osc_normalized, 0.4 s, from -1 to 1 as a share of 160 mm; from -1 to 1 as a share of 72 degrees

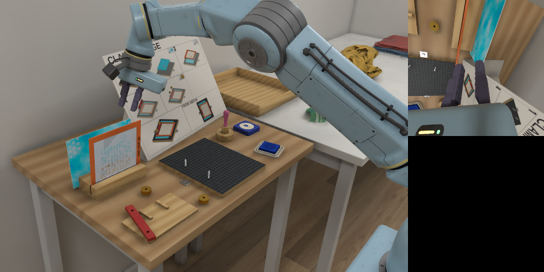R 742 119 1005, 16 25 -95, 86 44 26, 19. Camera 44 682 1383, 56 -69 -46, -76 -65 5

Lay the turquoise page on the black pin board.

[0.142, 0.022, -0.038, 0.118, 0.096, -0.161, 0.47]
